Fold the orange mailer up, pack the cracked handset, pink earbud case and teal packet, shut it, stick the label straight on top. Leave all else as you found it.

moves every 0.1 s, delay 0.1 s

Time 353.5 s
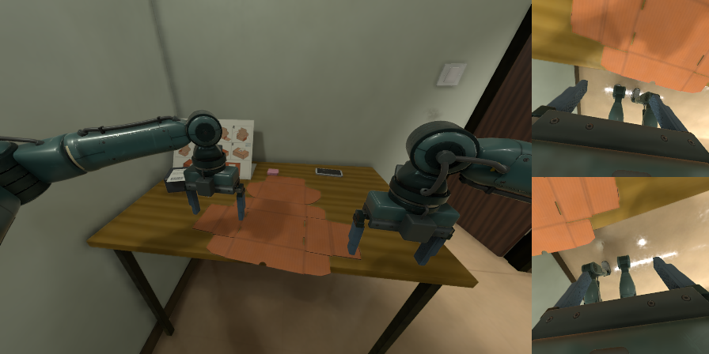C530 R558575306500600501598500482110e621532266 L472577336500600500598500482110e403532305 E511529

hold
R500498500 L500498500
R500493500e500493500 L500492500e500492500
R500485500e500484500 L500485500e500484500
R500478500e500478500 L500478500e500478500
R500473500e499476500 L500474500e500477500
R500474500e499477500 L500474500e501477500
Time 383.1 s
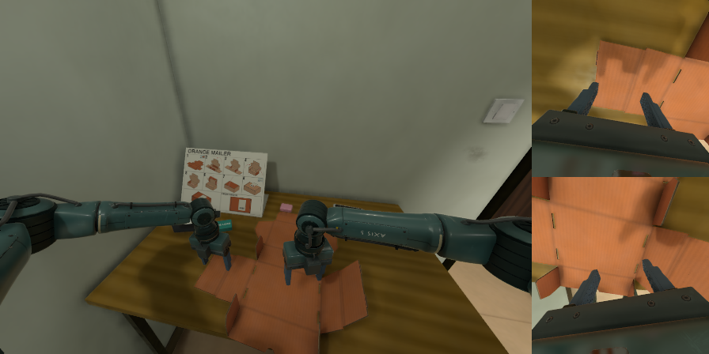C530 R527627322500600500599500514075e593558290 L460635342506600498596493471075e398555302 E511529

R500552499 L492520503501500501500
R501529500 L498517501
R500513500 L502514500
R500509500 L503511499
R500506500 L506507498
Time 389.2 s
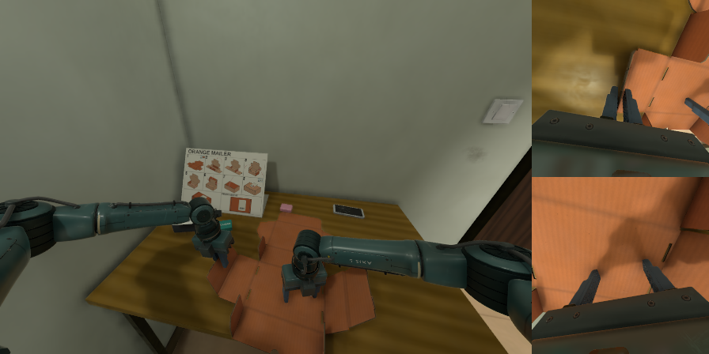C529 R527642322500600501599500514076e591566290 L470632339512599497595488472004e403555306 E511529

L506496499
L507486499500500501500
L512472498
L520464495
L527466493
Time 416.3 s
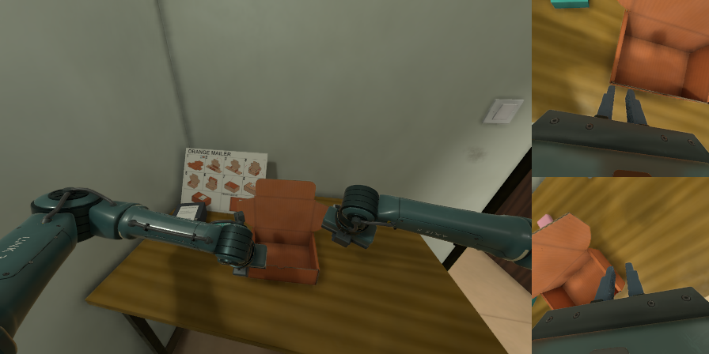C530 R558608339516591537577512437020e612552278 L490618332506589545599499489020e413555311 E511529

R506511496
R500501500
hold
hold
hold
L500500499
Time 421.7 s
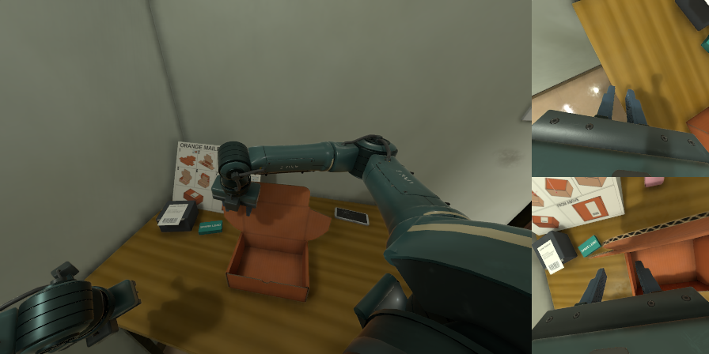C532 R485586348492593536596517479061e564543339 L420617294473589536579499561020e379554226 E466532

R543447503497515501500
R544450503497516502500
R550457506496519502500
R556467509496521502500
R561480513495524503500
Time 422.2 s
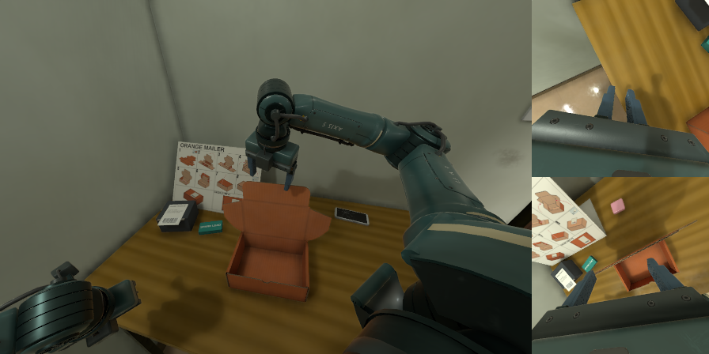C532 R510562350498595531585518450091e581536332 L420617294473589536579499561020e379554226 E466532

R564492515495525503500
R565499518495526503500
R563500519495526503500
R562500521495526503500
R562500523495527503500
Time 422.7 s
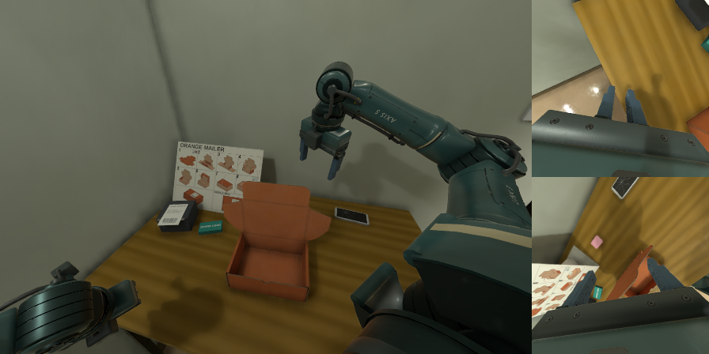C532 R543560360504598521552516416091e601540318 L420617294473589536579499561020e379554226 E466532

R561501526495527504500
R558505527495526503500
R553517527496525503500
R546531526496522502500
R537545524497518502500
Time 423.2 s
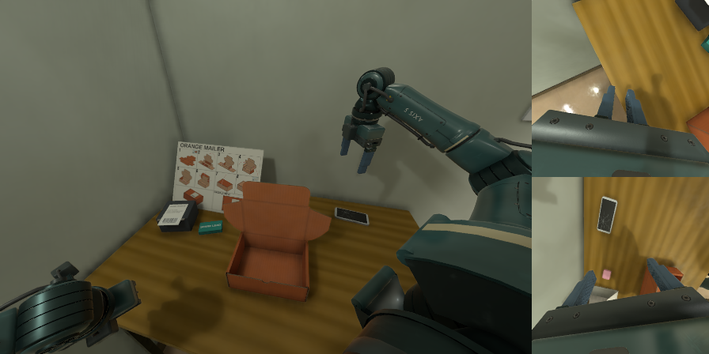C532 R571567373504599510508509401091e607542311 L420617294473589536579499561020e379554226 E466532

R529555522498515502500
R524559521498513501500
R523560520498513501500
R522560520498512501500
R522560520498512502500
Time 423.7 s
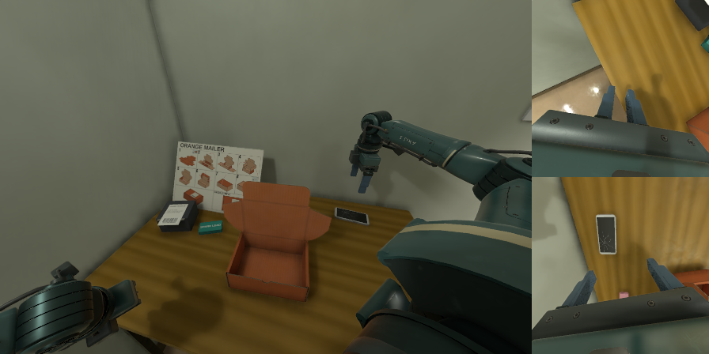C532 R585596384503600504482504402091e607544311 L420617294473589536579499561020e379554226 E466532

R522560521498512502500
R521560520499512502500e481508521 Le500500501
R517563516499510501500
R512557513500507501500
R506540506500504500500
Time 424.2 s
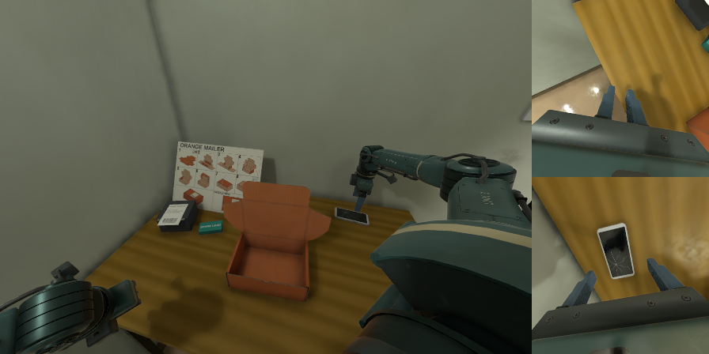C532 R596627393500600500464500407091e597550321 L420617294473589536579499561020e379554226 E466532

R501516503
hold
hold
hold
hold
hold
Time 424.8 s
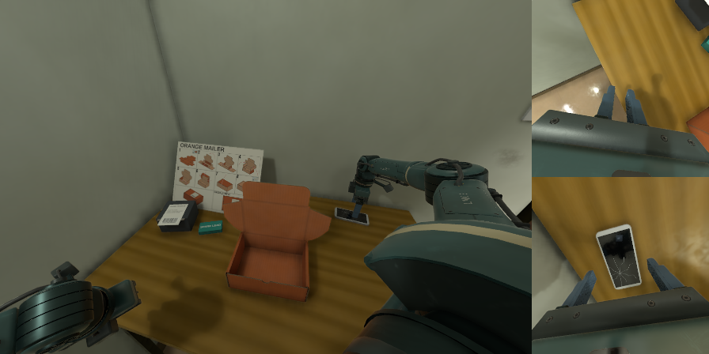C532 R596631394500600500463500407091e596552323 L420617294473589536579500561020e379554226 E466532

R499499501
hold
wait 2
R499513499500499500500
R498525499500498500500
R498527499
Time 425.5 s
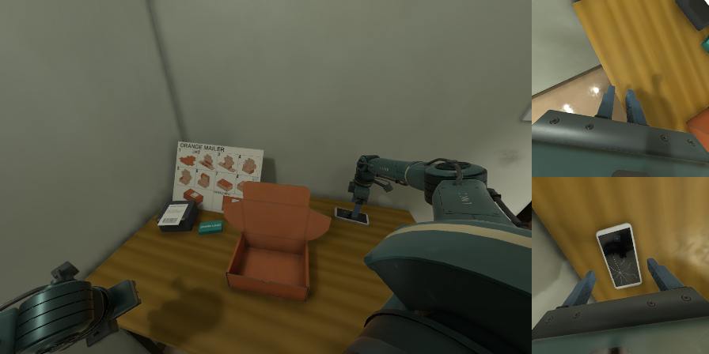C532 R595634394500600500463500407091e594554324 L420617294473589536579499561020e379554226 E466532

R499519499
R500513499
R501510500
R500507500
hold
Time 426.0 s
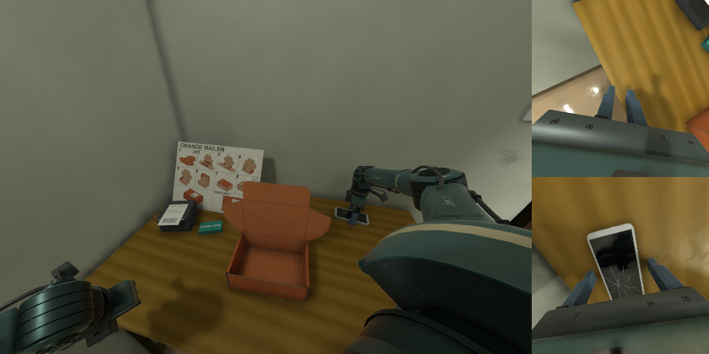C532 R595642394500600500464500407090e592557325 L420617294473589536579499561020e379554226 E466532

hold
R500501500499500500469
R500499500
hold
hold
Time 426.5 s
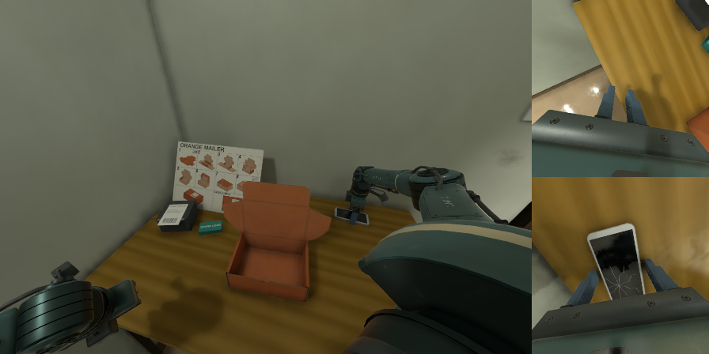C532 R595642394500600500464500407073e591557325 L420617294473589536579500561020e379554226 E466532

hold
R499499500
R499496500
R500490499
R500470497500499500504
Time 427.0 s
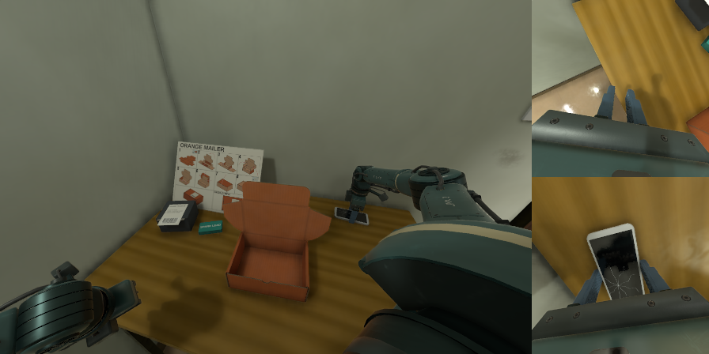C532 R595640394500600500464500407067e592556324 L420617294473589536579500561020e379554226 E466532

R499454494
R499463495
R499485497
hold
hold
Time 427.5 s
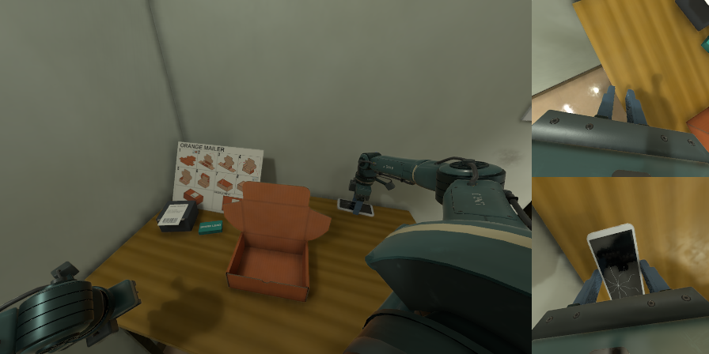C532 R595627392500600500465500406067e599550320 L420617294473589536579500561020e379554226 E466532

hold
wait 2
R496480484
R493460468500499500500
R492448459
R491450459500499501500
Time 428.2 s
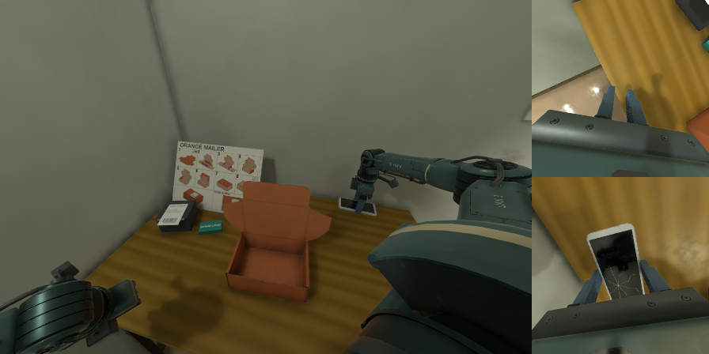C532 R593617383500600500466500406067e609545309 L420617294473589536579500561020e379554226 E466532

R490451460499498500500
R490450459499498500500e520497466
R489451458e515500469
R487454457500499501500e513501471
R479464455499498500500e509501476
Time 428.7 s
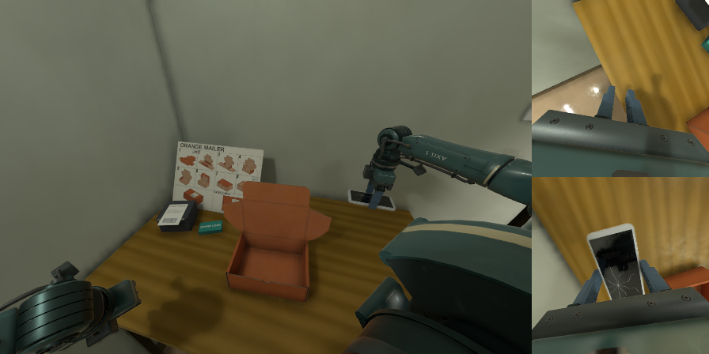C532 R588592362500600501468501405067e618543292 L420617294473589536579500561020e379554226 E466532

R470474453499497500500e507501480
R462486453499497500500e505502485
R456494455499497500500e502501493
R449498462499497501500e498501507
R444498470499497501500e492500523
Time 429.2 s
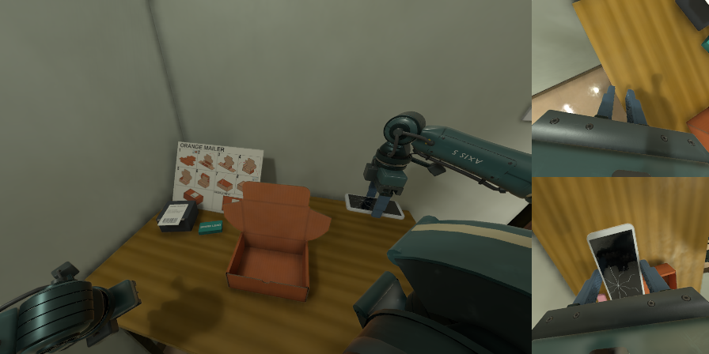C532 R570583339501600501473501404067e620544287 L420617294473589536579500561020e379554226 E466532

R440499478499497501500
R438503485499497500500
R438513491500497500500
R442523496500497501500
R447533498
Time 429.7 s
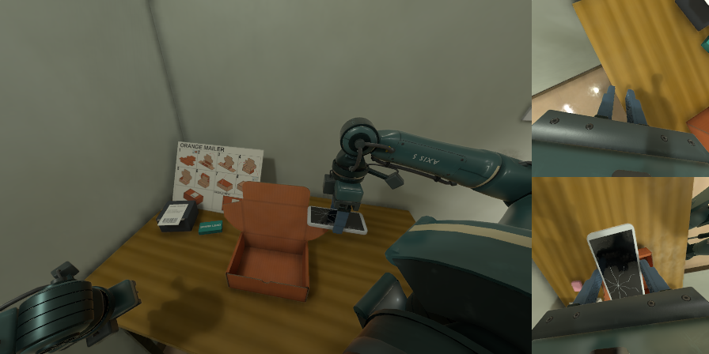C532 R539586330501600500478501402067e608543310 L420617294472589536579500561020e379554226 E466532

R451539501500498501500
R452543502500498500500
R453544502500498500500e456514535
R456547502
R462548502500499501500
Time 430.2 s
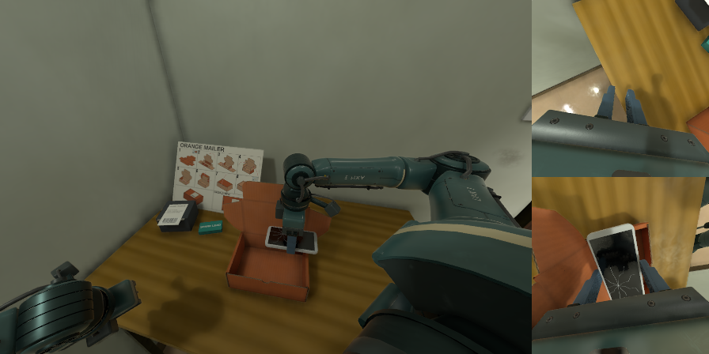C532 R514606330501600500481500402067e587550329 L420617294473589536579500561020e379554226 E466532

R474550501500499501500
R486551501
R495547501
R499539500
R500530500
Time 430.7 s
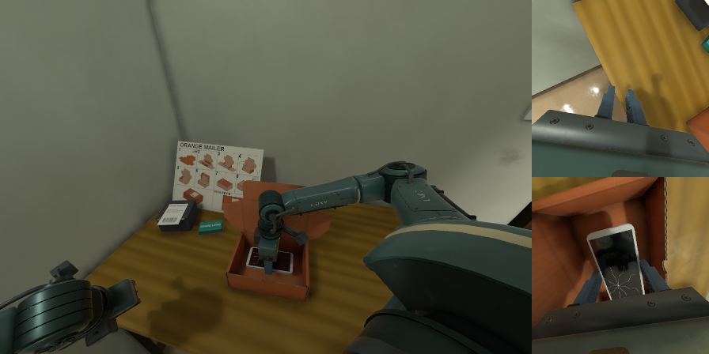C532 R504631331500600500482500402067e577560332 L420616294473589536579500561020e379554226 E466532

R500522500
R500515500
R501509500
R501504500
R500501500
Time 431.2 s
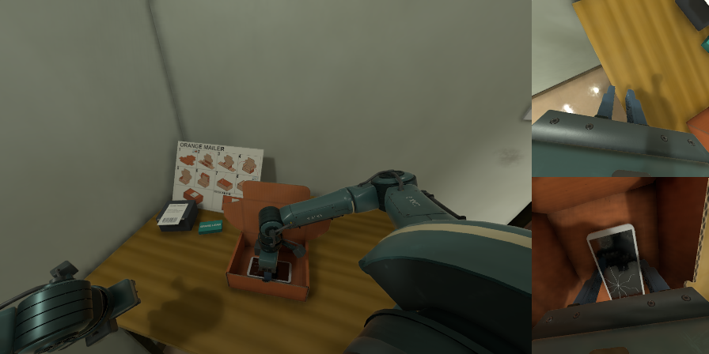C532 R504640331500600500482500402067e576563332 L420616294473589536579500561020e379554226 E466532

hold
hold
R500500500500500500513
hold
hold
hold
